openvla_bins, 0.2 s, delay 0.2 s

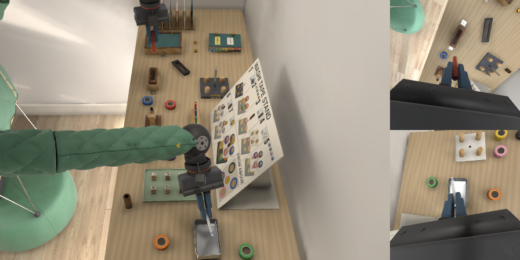R 30 226 963, 16 96 24, -95 21 -22, 6. L -154 -334 1299, -2 68 73, 96 -20 22, 13. Camera 973, 2 -68 -73

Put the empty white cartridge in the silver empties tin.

128 130 130 128 128 128 0 128 128 128 128 128 128 1
